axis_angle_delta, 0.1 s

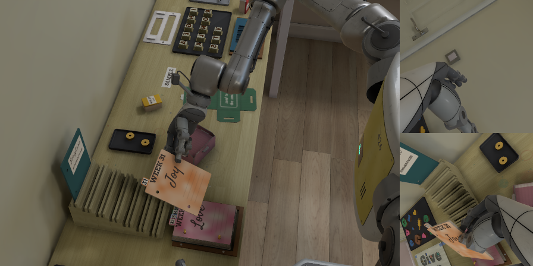R 540 -92 171, -11 95 -29, 50 -20 -84, 0, tips 17 42 133, 26 56 132, 7 57 131, -11 43 72. L 486 331 371, 79 -60 12, -61 -80 -2, 104, tips 9 10 133, 25 -112 135, 6 -113 135, -11 -113 131. Base. Camera 360 665 1176, 10 -64 -76, -98 -17 1

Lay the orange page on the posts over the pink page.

right position: -2.0 -0.1 -2.3; rotation: -0.03 1.00 0.00 9.2; thumb: 0.7 3.4 -1.7; index: -0.4 -1.5 -0.8; middle: -0.2 -1.4 -0.9; ring: 0.0 0.0 0.0
left position: 0.0 0.0 0.0
base: 0.0 0.0 0.0
